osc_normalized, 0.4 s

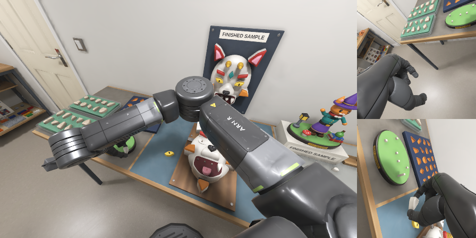R 424 65 122, -2 -38 -93, 100 -5 0, 15, tips 15 26 124, 15 67 125, 6 45 63, -10 43 56, -22 42 51. L 274 420 224, 0 0 -100, -100 0 0, 24, tips 15 -20 124, 15 -74 125, 6 -44 74, -10 -40 66, -21 -39 59. Base. Camera 90 -26 549, 69 -27 -68, -35 -94 2

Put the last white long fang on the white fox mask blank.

[-0.003, 0.000, 0.001, 0.000, 0.000, 0.000, 0.99, 0.000, 0.000, 0.000, 0.000, 0.000, 0.000, 0.000, 0.000, 0.000, 0.000, 0.000, 0.000, 0.000, 0.000, 0.000, -0.002, 0.000, 0.000, 0.000, 0.000, 0.000, 0.49, 0.000, 0.000, 0.000, 0.000, 0.000, 0.000, 0.000, 0.000, 0.000, 0.000, 0.000, 0.000, 0.000, 0.000, 0.000, -0.075, 0.035, -0.278]
